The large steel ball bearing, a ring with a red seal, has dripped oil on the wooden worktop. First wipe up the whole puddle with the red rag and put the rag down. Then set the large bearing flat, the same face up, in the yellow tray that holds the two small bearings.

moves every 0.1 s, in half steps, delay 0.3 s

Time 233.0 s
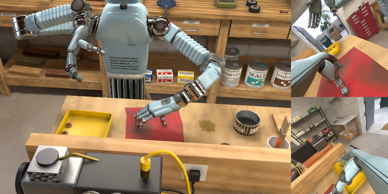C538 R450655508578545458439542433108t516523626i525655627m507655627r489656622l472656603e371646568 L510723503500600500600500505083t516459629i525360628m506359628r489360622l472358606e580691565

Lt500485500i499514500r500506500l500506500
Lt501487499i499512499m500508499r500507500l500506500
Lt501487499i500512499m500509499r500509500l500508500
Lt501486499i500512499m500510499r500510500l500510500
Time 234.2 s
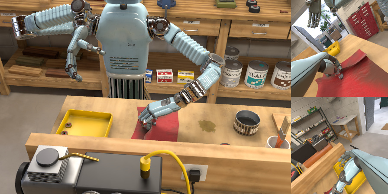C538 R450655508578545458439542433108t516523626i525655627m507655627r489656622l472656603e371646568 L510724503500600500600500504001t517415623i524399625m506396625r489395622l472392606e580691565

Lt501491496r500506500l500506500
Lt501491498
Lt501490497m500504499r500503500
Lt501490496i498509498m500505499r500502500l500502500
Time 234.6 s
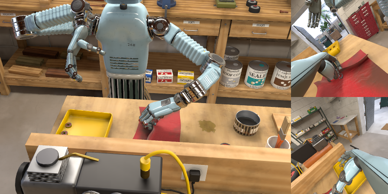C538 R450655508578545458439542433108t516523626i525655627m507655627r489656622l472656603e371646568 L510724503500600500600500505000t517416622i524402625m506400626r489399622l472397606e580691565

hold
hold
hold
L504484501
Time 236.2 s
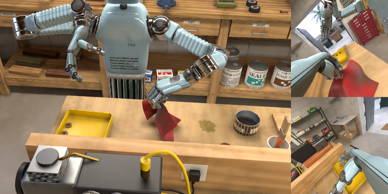C538 R450655508578545458439542433108t516523626i525655627m507655627r489656622l472656603e371646568 L517696503500600500600500505000t517416624i524401627m507402627r489404622l472402606e582677563

hold
L515502500
L535508500
L561516501
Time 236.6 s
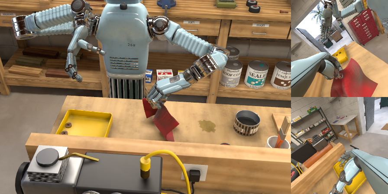C538 R450655508578545458439542433108t516523626i525655627m507655627r489656622l472656603e371647568 L517696502500600500600500505000t517416624i524401627m507402627r489404622l472402606e582677563

L581526500
L577532499496494499500
L556530500487482499500
L538526502483474499500
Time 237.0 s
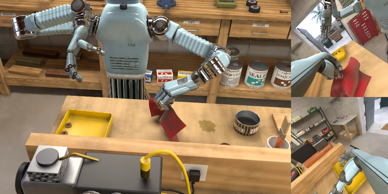C538 R450655508579545458439542433108t516523626i525655627m507655627r489656622l472656603e371647568 L527699502500600500600500505000t517416624i524401627m507402627r489404622l472402606e584677565

L528526502481472499500
L525528501479472500500e535494577
L525530501479470500500
L525532501479470500500
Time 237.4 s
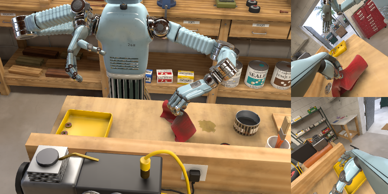C538 R450655508579545458440542432108t516523626i525655627m507655627r489656622l472656603e371647568 L539705502500600490598501519000t517416624i524401627m507402627r489404622l472402606e591679577

L523534502481470499500
L525534499481470499500
L525534499479470500500
L523534500479470500500
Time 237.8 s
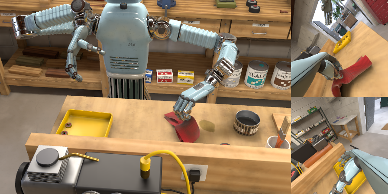C538 R450655508579545458440542432108t516523626i525655627m507655627r489656622l472656603e371646568 L545712501505597475591506541000t517416624i524401627m507402627r489404622l472402606e597678593

L523534500479470500500e507490546
L525528499481476499500e506484534
L530520497487482499500
L541514492494488500500
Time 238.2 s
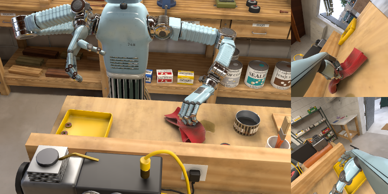C538 R450655508579545458439542433108t516523626i525655627m507655627r489656622l472656603e371646568 L551720500512592463579513560000t517415624i524401627m507402627r489404622l472402606e600678606

L555508490
L562504491
L562502491
L560502493
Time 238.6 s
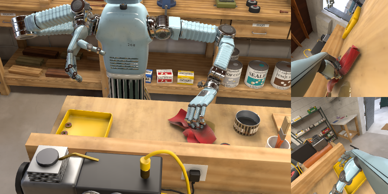C538 R450655508579545458439542433108t516523626i525655627m507655627r489656622l472656603e371647568 L559723499517589457571519567000t517416624i524401626m507402627r489404622l472402606e601677612

L561502495
L562502497
L563502501e495516497
L550502515e498508509
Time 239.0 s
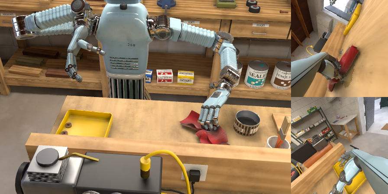C538 R450655508579545458439542433108t516523626i525655627m507655627r489656622l472656603e371647568 L572723497517589457572519567000t517416624i524401626m507402627r489404622l472402606e599687614

L530500533e500502529
L508500543e500500544
L490500546e499496548
L470502534500500500500e500492537
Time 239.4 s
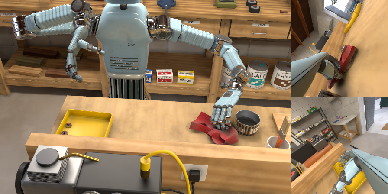C538 R450655508579545458439542433108t516523626i525655627m507655627r489656622l472656603e371647568 L584723499517589457572519567000t517416624i524401626m507402627r489404622l472402606e598691615

L451502516e504484520
L438500503e506478507
L435500500e506476500
R500498500 L435500498e507468490
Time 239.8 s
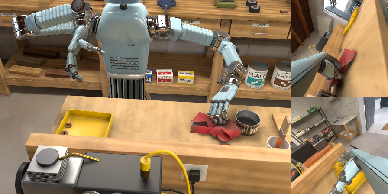C538 R450655508579545458439542432108t516523626i525655627m507655627r489656622l472656603e371646568 L581723508518588457571519568000t517416624i524401626m507402627r489404622l472402606e598690624

L438500495e508464485
L440500492e507458475
L437500491e508438464
L433494490e505442459
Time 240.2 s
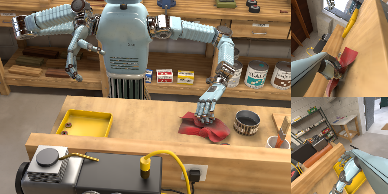C538 R450655508578545458439542433108t516523626i525655627m507655627r489656622l472656603e371646568 L567723507518589457571519568000t517416624i524402626m507402627r489404622l472402606e600684624

Re499504498 L428486487e500492463
L425480486500504500500
L425480486499510498500
R498502501 L433490490503520495500
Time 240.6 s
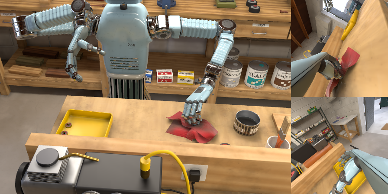C538 R450655508578545458439542433108t516523626i525655627m507655627r489656622l472656603e371647568 L550722505518589457572518567000t517416624i524401627m507402627r489404622l472402606e601673614

L446500495507530494500e494458443
L460506497508532491500e496474456
L466508497506530492500e493512462
L470508498505526494500e491536469
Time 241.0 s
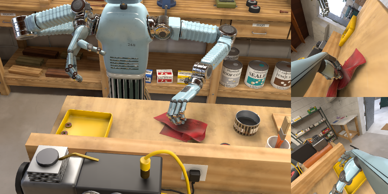C538 R450655508578545458439542433108t516523626i525655627m507655627r489656622l472656603e371647568 L535720502515589457581514557000t517416624i524402627m507402627r489404622l472402606e600672603

R501498502 L477506500503520497500e491534477
L488502501501512498500e494518485
L496502501e499504496
hold
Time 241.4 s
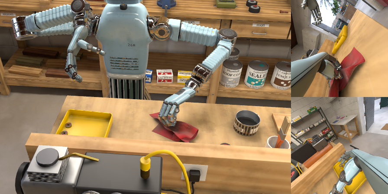C538 R450655508578545458439542433108t516523626i525655627m507655627r489656622l472656603e371647568 L529722502512590458591508542000t516416624i524402627m507402627r489404622l472402606e599675597

R500500500
hold
hold
hold
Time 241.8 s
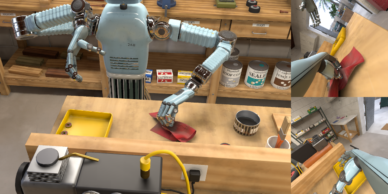C538 R450655508578545458439542433108t516523626i525655627m507655627r489656622l472656603e371647568 L528722502511590458592507538000t516416624i524402627m507402627r489404622l472402606e598677596

L500498500
hold
hold
Lt501489495
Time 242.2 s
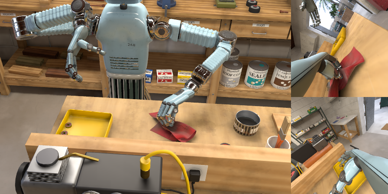C538 R450655508578545458439542433108t516523626i525655627m507655627r489656622l472656603e371647568 L528722502511590458592507538000t516416624i524402627m507402627r489404622l472402606e598677596

Lt501491496i499507498m499502499r500498500l500498500
Lt500500501i500499500m500496500r500492500l500492500
Lt500510502i501491500m500490500r500488500l500488500
Lt500513502i501489500m500489500r500488500l501488500
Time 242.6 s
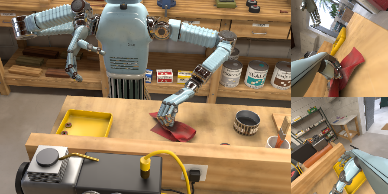C538 R450655508578545458439542433108t516523626i525655627m507655627r489656622l472656603e371647568 L528722502511590458592507538000t516415624i524401627m507402627r489404622l472402606e598677596

Lt500515501
Lt500509501
Lt499508502i500499501
Lt500500501
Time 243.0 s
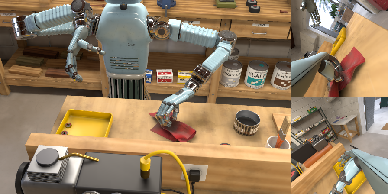C538 R450655508578545458439542433108t516523626i525655627m507655627r489656622l472656603e371647568 L528722502511590458592507538017t516425626i525392627m506392627r489391622l472388607e598677596

L502486499t500512500i500488500m500488500r500488500l500489499
L504466499t502517498i500478500m500478501r500479500l500478500
L509442495t501519497r500481500
L518420489t500511500m500490500
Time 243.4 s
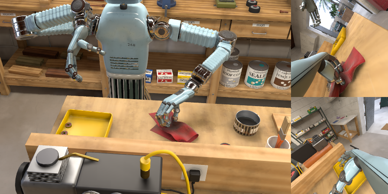C538 R450655508578545458439542433108t516523626i525655627m507655627r489656622l472656603e371647568 L529721502511590458592507538033t516436629i525387628m506387627r489386623l473384607e598676596

L532420480l500497499
L547434470
L549454469
L539472476
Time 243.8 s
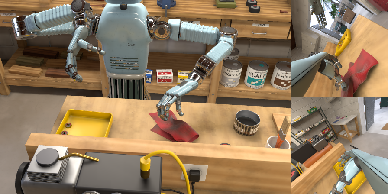C538 R450655508579545458439542433108t516523626i525655627m507655627r489656622l472656603e371647568 L532707500511590458592507538067t517451628i525368628m506368628r489368623l473365607e599671596

L523486485500500500500
L509494493
hold
hold
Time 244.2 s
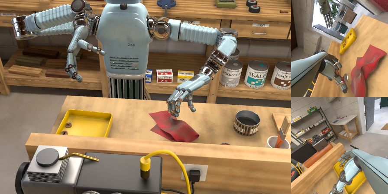C538 R450655508578545458439542433108t516523626i525655627m507655627r489656622l472656603e371647568 L541699494510590458592507538070t516454628i525368628m506368628r489367623l473364606e598671593

hold
Lt499501500i499498500m500501499
Lt500507501i498492501m499514499r499510500l500503501
Lt500513501i495484501m499544483r499533493l501521503
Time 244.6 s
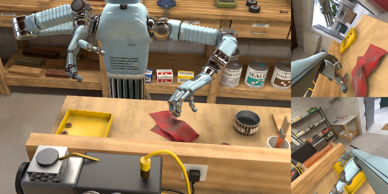C538 R450655508578545458439542433108t516523626i525655627m507655627r489656622l472656603e371647568 L541698494510590458592507538070t516454628i525368628m506368628r489367623l473364606e598671592

Lt500517500i493483500m500552470r501560469l505557491
Lt500515498i493486499m502542459r502554456l506564468
Lt500512497i496493499r502530461l506545457
Li499497499m501507486r501509480l503517469
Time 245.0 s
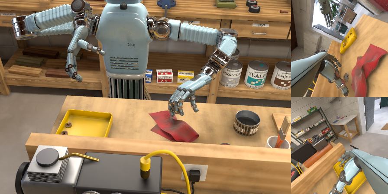C538 R450655508578545458439542433108t516523626i525655627m507655627r489656622l472656603e371647568 L541698494511590458592507538068t516466629i520352629m505411610r488407612l474394608e598671592

Ll502504490
Lr500500498l501500497
L504500499t500496501i500506500l501501497
L519500488500494500500t500488500i500512500r500500499
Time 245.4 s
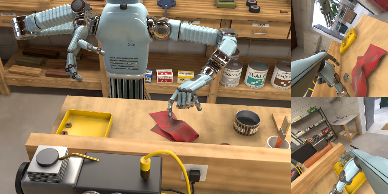C538 R450655508578545458439542433108t516523626i525655627m507655627r489656622l472656603e371647568 L541698494511590458592507538073t516477627i516345628m507431582r490437573l479439566e598671592

L539502476499488498500i500512500e500494500
L560506462497482497500t500492500i500512500l501500499e499496498
L577506449496478495500t500490501i500511500e497500490
L585508442496474495500i500505500e495502483
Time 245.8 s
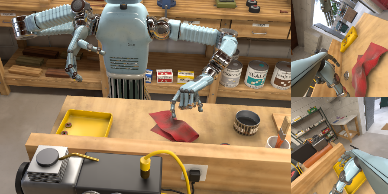C538 R450655508578545458439542433108t516523626i525655627m507655627r489656622l472656603e371647568 L546699491513590458590507542057t516467627i516356627m507431582r490437572l479440563e598671592

L587510442496474495500i500503500e494504479
L581518448497476497500t500495499
L572528454497480497500t500503499i500504500
L558544464497488497500t500499500i500509500m500501497r500500497l501500497
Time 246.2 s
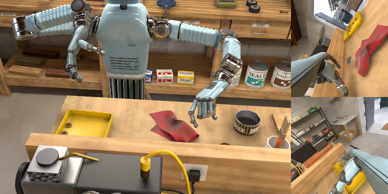C538 R450655508578545458439542433108t516523626i525655627m507655627r489656622l472656603e371647568 L562701480522589460583505556045t516460628i516365627m507431582r490437572l479439563e597671590

L542556473i500502500m500500499r500500499l501500499
L528554482t500492501i500504501m500501497r500500498l501500498
L519540488t500497500i500494500m500500501r500500502l501500501
L509520495
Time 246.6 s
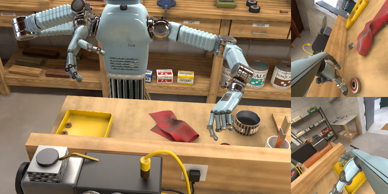C538 R450655508578545458439542433108t516523626i525655627m507655627r489656622l472656603e371647568 L577709471527588461576505565041t516459628i516372627m507431581r491437570l479439562e595676585

hold
hold
L501500502
L501502502
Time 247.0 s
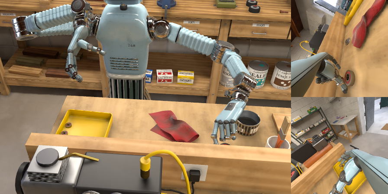C538 R450655508578545458439542433108t516523626i525655627m507655627r489656622l472656603e371647568 L581716469528588461576505565040t516455628i516367628m507431582r491437571l480439562e593682582

L500512500
L500526500
L500530500
L498526501
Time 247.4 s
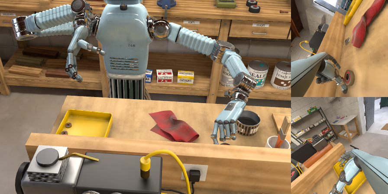C538 R450655508578545458439542433108t516523626i525655627m507655627r489656622l472656603e371647568 L581716469528588461576505565040t516456628i516367627m507431582r491437572l480439563e593682582

L498520501
L501516502
L501510502
hold
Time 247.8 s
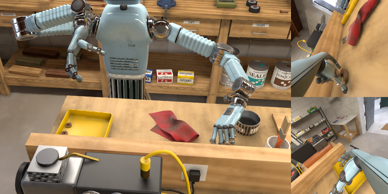C538 R450655508578545458439542433108t516523626i525655627m507655627r489656622l472656603e371647568 L580723469528588461576505565040t516456628i516367627m507431582r491437572l480439563e592686582

Lt500495500i500505500
L500502500
Lt500495500i500505500
Lt500495500i500505500
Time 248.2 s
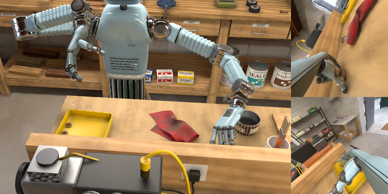C538 R450655508578545458439542433108t516523626i525655627m507655627r489656622l472656603e371647568 L581724469528588461576505565040t516455628i516367627m507431582r491437572l480439563e592687582

Lt500495500i500505500
Lt500495500i500505500
Lt500495500i500505500
Lt500495500i500505500
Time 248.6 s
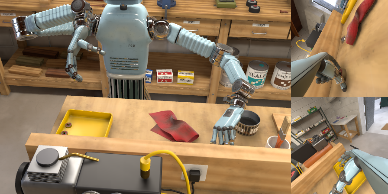C538 R450655508579545458439542433108t516523626i525655627m507655627r489656622l472656603e371647568 L581724469529588461576504565031t516450628i516374627m507430582r491437572l480439563e592687582

Lt500495500i499500500
Lt500495500i500506500m500501498r500500498l501500499
Lt501489500i502514499m500501496r500500496l501500496
Lt501484499i503521497m500501496
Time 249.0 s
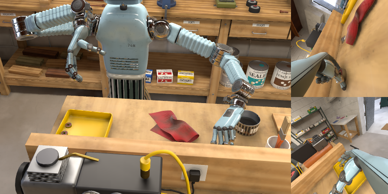C538 R450655508578545458439542433108t516523626i525655627m507655627r489656622l472656603e371647568 L581724469528588461576504565026t516447628i516378627m507430582r491437572l480439563e592687582

Lm500501496r500500496l501500496
Lt501483499i502520497m501501496r499500496l501500497
Lr499500496l501500497
Lm500501496r499500496l500500497
